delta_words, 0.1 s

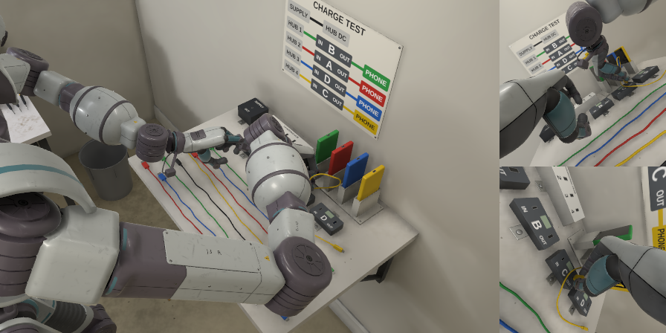R 167 1020 876, 31 84 -44, 67 14 73, 1, tips 28 42 153, 24 73 155, 9 54 83. L -56 982 966, 53 82 21, -77 57 -30, 13, tips 24 -35 133, 26 -82 135, 8 -54 93. Base. Camera 1882, 0 73 69, 100 0 0

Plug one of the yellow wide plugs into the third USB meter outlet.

R down 3 away 1 cw 2 close 1t501518494i503482493m500500500 L away 1 close 1t500500500i500500500m500500500 B500500500
